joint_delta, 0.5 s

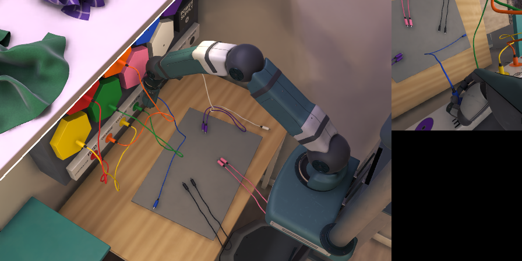R joints 2 51 79 32 -115, 713 -64 302, 46 -57 -68, -10 73 -68, 0, tips 22 36 106, 18 57 108, 6 45 63. Torso joints 836. Base. Camera 95 681 1493, 27 -48 -83, -86 -51 1

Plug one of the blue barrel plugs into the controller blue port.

R499516462529489501t499517489i505483489m500500500 B500500500
